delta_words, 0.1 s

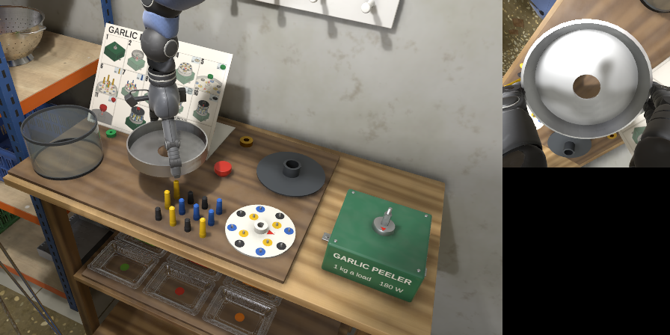R -164 617 836, 0 100 1, -33 -1 95, 152, tips 0 -108 166, 15 108 166, -15 108 166. Camera 752, 4 63 78, 100 -7 0

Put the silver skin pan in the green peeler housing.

R right 48 up 13 near 19 tipaway 0t500516508i500488507m500487507
